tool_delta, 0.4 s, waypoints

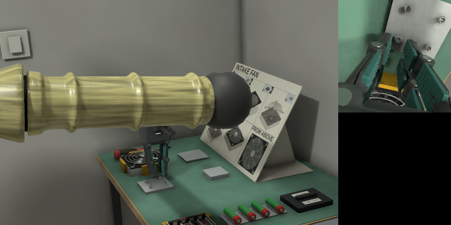R -70 593 1443, 0 100 0, -94 0 -35, 20. Base. Camera 631, -2 28 96, 100 6 0

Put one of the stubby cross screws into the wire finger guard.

R500499509 B500500500
